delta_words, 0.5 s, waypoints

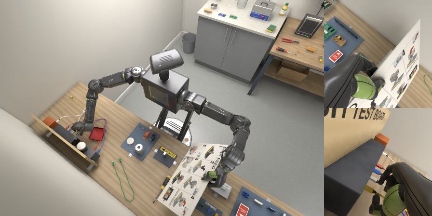R -739 1281 589, -31 95 -5, -83 -25 49, 13, tips 17 27 106, 18 67 108, 7 43 72, -10 40 63, -22 40 56. L 160 960 176, -67 72 19, -31 -50 81, 0, tips 22 -46 121, 23 -59 124, 6 -52 122, -10 -43 56, -22 -42 51. Base. Camera 1364, -5 85 53, 100 5 0

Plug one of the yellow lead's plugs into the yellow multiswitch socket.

R right 31 up 19 away 37 tipaway 0 open 1t500500500i500500500m500501501r500500503l501500503 L right 0 tipaway 0t497460467i496526486m498518488r500499500l501501501 B500500500
